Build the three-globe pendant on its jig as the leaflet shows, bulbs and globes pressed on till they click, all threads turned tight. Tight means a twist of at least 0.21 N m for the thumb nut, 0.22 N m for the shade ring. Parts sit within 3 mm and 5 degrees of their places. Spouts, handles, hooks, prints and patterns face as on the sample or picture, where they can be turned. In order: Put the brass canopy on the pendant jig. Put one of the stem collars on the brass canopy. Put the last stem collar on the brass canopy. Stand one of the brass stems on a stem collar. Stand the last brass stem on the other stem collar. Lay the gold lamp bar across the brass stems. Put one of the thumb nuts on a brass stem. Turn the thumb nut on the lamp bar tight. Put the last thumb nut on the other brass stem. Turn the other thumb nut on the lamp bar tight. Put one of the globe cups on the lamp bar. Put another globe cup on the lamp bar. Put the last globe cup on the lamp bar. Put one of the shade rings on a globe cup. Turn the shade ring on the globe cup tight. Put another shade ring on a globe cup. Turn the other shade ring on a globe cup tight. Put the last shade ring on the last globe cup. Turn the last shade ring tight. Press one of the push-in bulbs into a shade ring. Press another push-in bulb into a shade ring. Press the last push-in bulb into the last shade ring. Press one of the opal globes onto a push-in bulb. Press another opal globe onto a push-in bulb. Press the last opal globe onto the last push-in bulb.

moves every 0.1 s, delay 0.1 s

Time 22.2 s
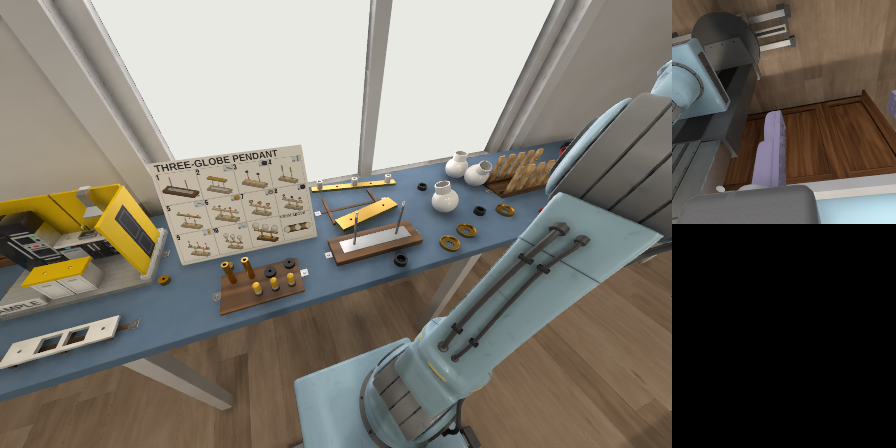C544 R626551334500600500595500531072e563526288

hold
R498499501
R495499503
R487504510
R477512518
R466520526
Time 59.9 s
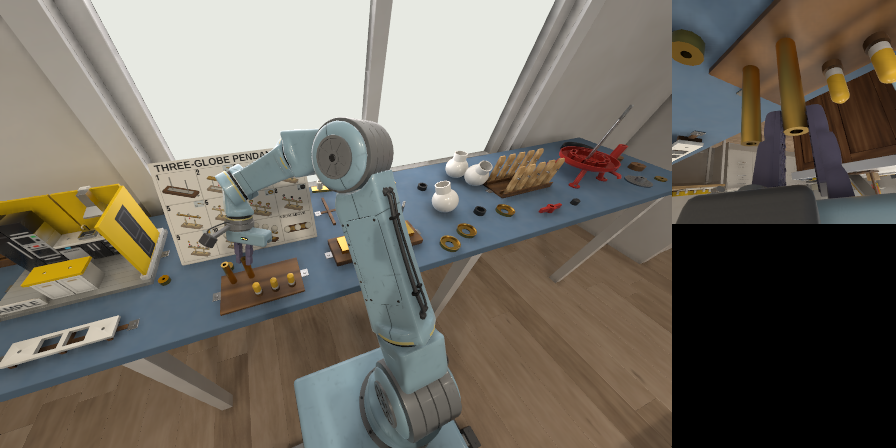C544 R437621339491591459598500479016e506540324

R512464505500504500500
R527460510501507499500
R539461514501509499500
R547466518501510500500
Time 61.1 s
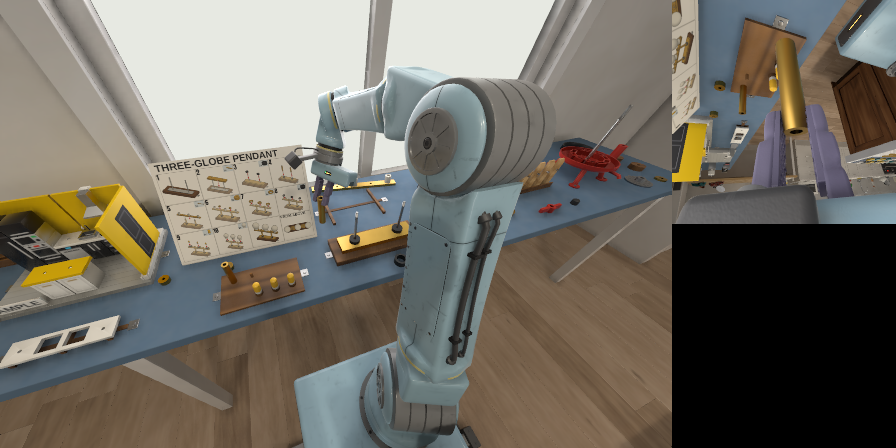C544 R495586360473592470576501435016e533524299

R556490521499513500500
R557493521499512501500
R558494522499512501500e520504510
R558497522499511500500e522507514
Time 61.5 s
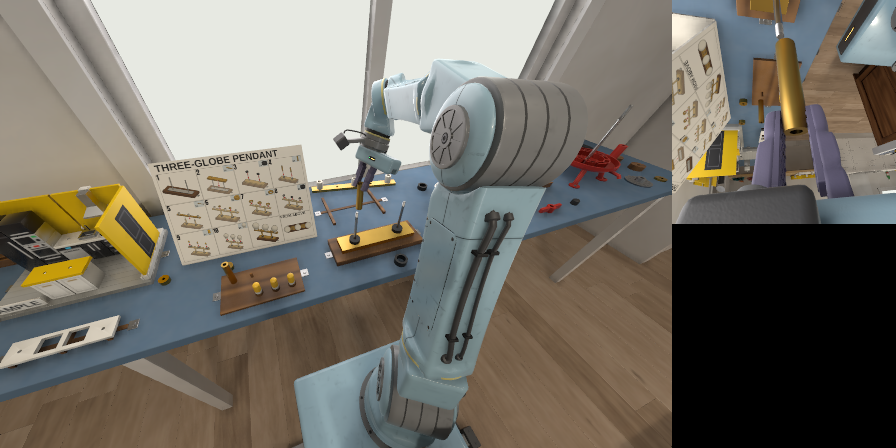C544 R520582369467591475562501421016e540525301

R557500521499509500500
R553503519500505501500
R547506517
R533508512500501500500
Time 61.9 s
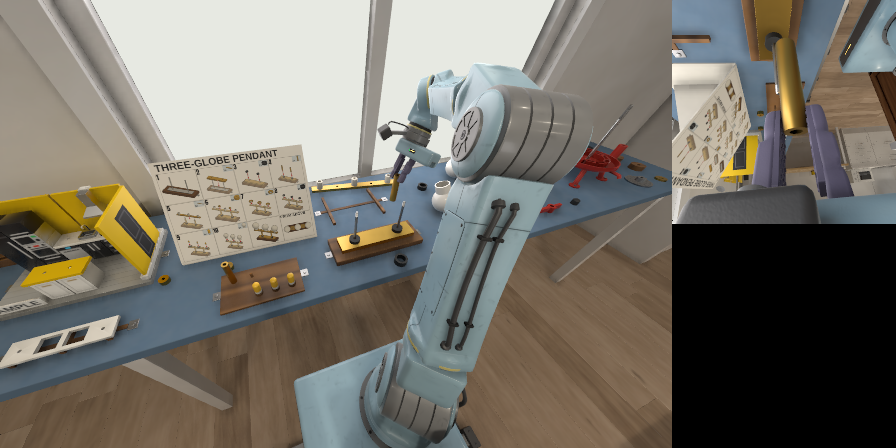C544 R543583377464590477555501416016e549529309

R519508507
R507504503
R502501501
hold
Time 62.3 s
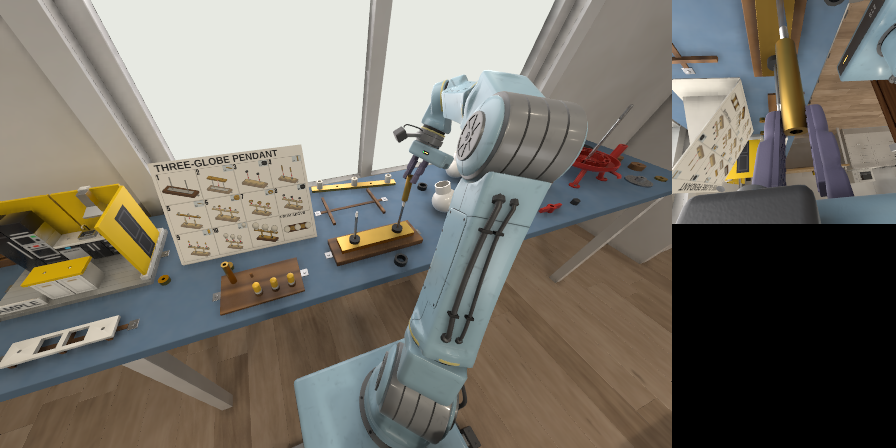C544 R548585379464590477554500416016e551530311

hold
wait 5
R500503500
R500506500
R500509500
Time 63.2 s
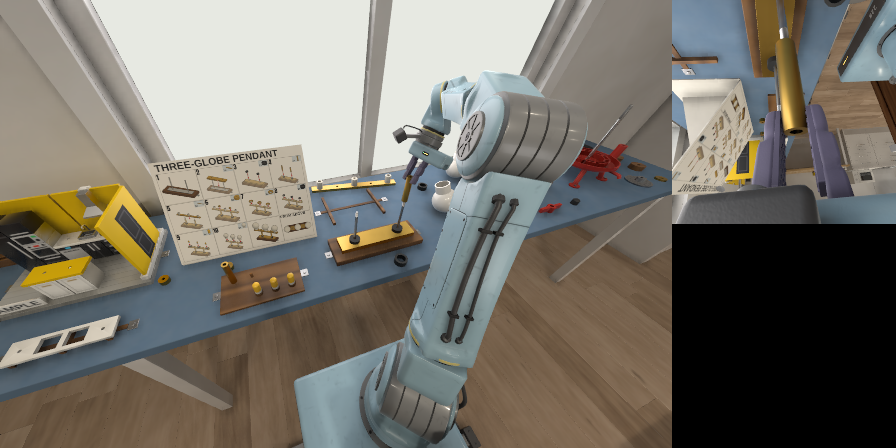C544 R548587379464590477554501416016e551530311

R500511500
R500512500
R501510500
R500506500
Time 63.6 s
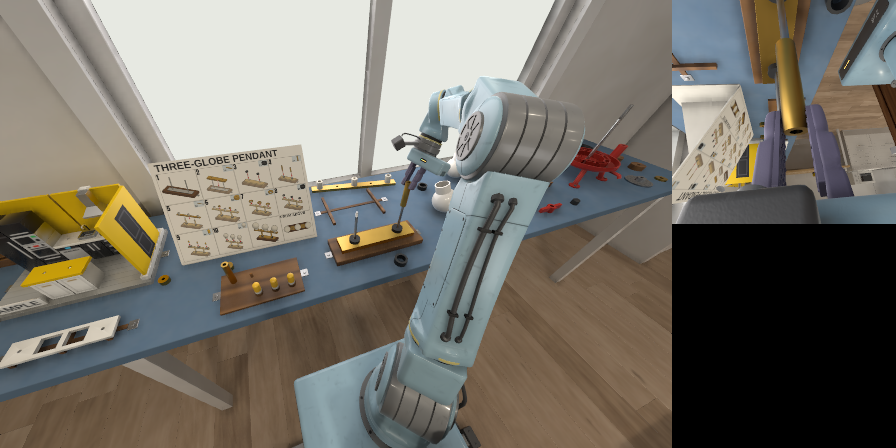C544 R548591379464590477554501416016e552531312

hold
hold
R501503500
R502501500
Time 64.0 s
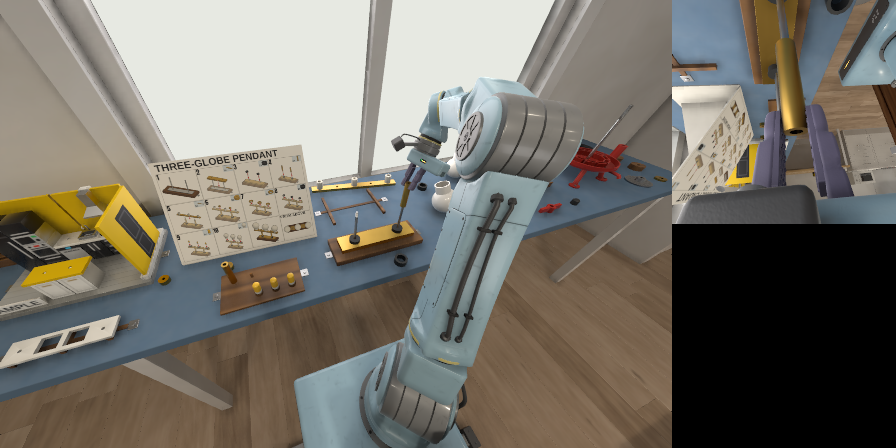C544 R548591379464590477554500416016e552531312

hold
R501500499
hold
R500500499
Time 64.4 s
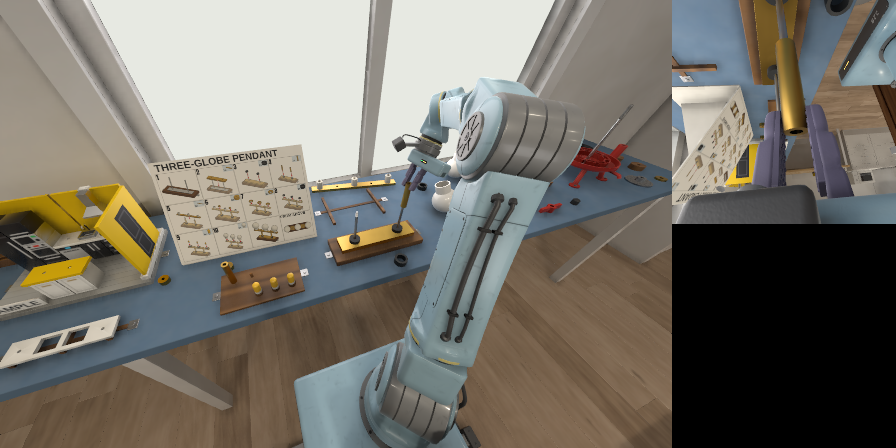C544 R549591379464590477554501416016e552531312

R500502500
R500504501
hold
hold
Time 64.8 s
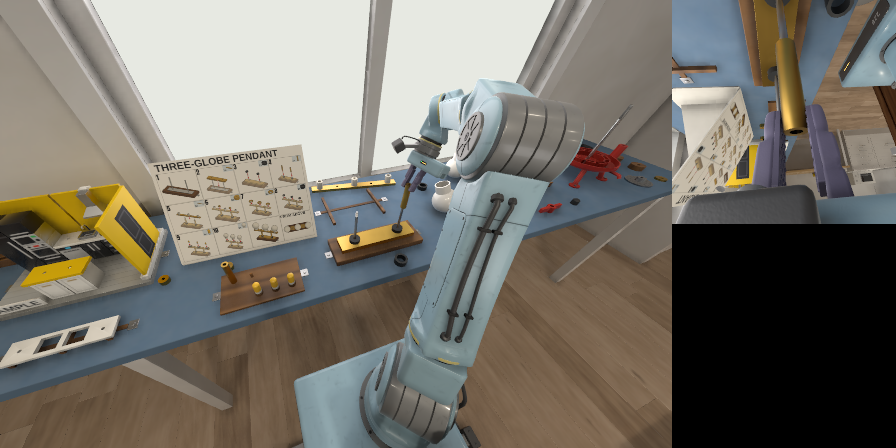C544 R549592379464590477554500416016e552531312

hold
R500506500
R500513500
R500524500
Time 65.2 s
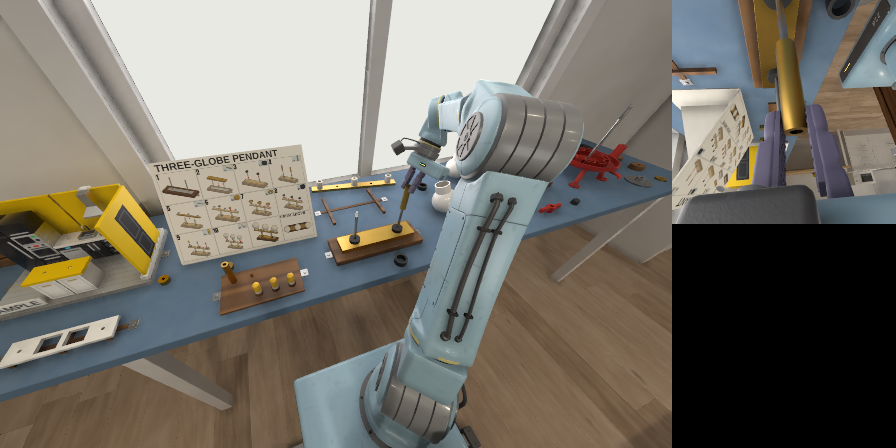C544 R549595379464590477554500416016e552531313

R500533500
R500536500
R499533500
R499523500
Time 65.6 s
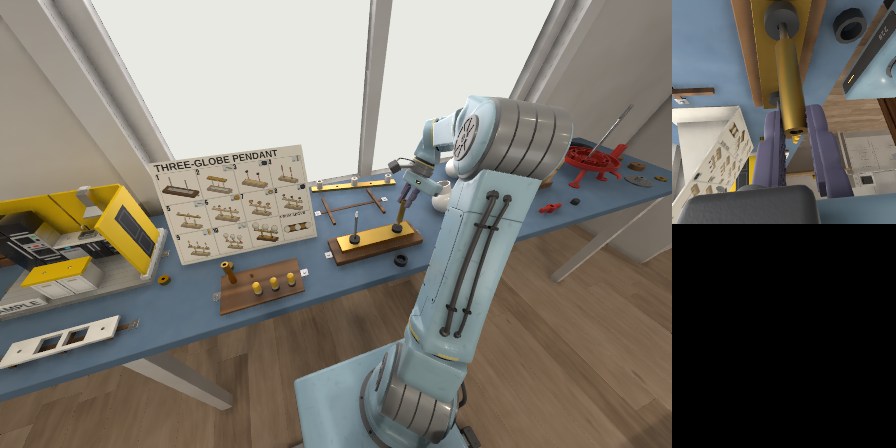C544 R548610379464590477554500416016e553533317

R500513500
R500505500
R500502500
hold
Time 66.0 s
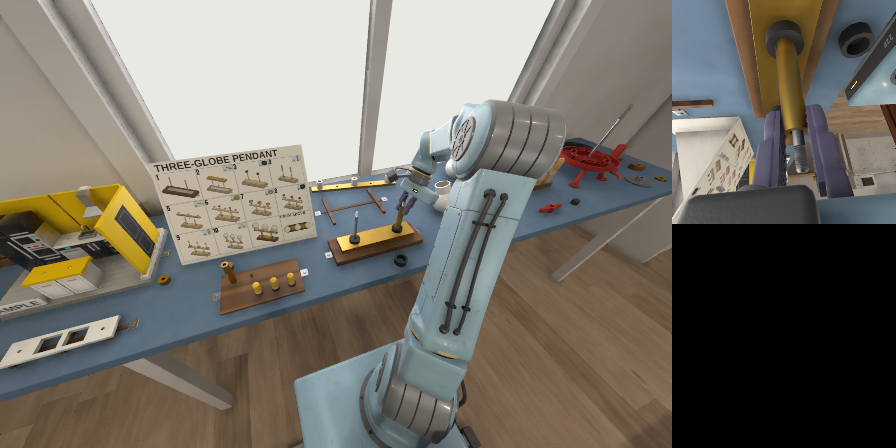C544 R548613379464590477554500416016e553534318

hold
R500500500500500500511
hold
hold
hold
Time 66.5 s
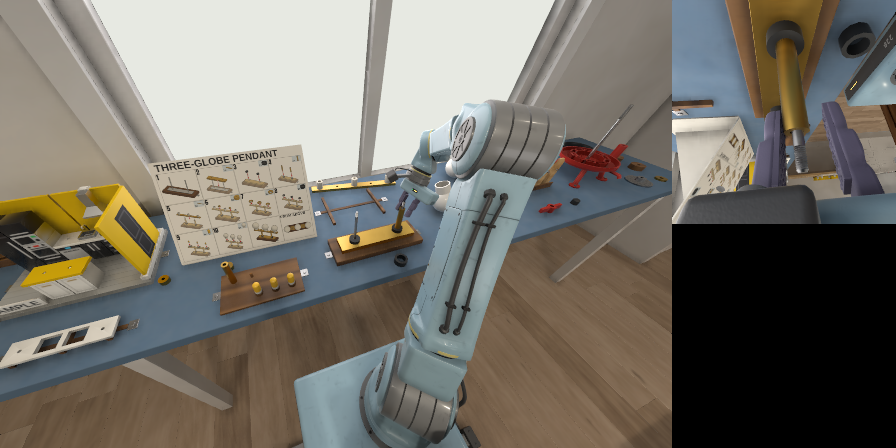C544 R548613379464590477554500416027e553534318

hold
R499500502
R498500503
hold
R500500501
